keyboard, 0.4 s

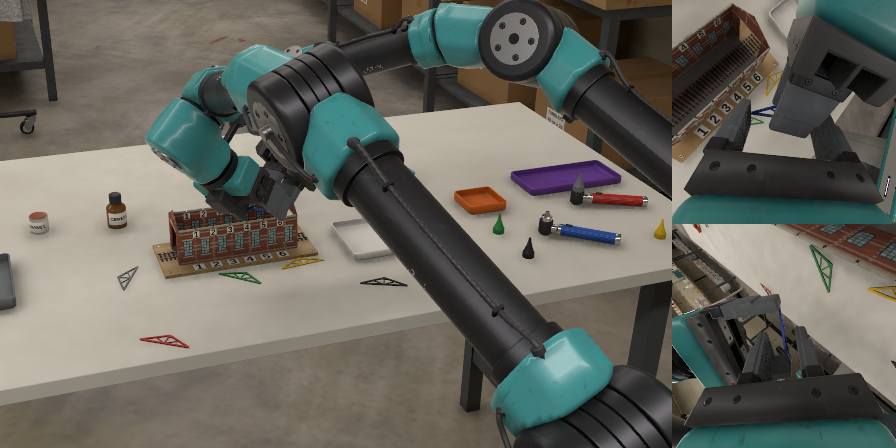R -92 652 1387, -46 65 -61, 54 75 38, 30. L -106 656 1375, 55 74 38, 78 -28 -57, 75. Camera 784, 1 45 90, 100 -1 0

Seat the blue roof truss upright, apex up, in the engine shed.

R> d2 r1 w3 x30 L> x4
